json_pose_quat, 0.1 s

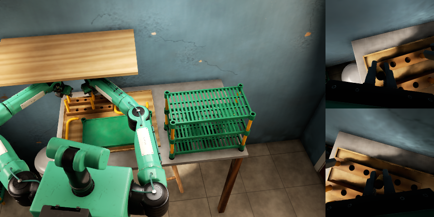R 775 201 83, 33 28 -90, 64 -77 0, 15. L 745 327 84, 43 -8 -90, -21 -98 -1, 15. Base. Camera -434 -331 1363, 66 6 -75, 9 -100 0
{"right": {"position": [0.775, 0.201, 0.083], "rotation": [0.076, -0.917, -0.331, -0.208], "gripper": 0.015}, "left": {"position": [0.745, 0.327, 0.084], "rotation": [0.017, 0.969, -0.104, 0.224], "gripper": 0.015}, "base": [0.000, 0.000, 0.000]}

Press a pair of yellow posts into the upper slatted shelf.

{"right": {"rotation": [0.076, -0.917, -0.330, -0.209], "gripper": 0.000}, "left": {"rotation": [0.017, 0.969, -0.105, 0.225], "gripper": 0.000}}
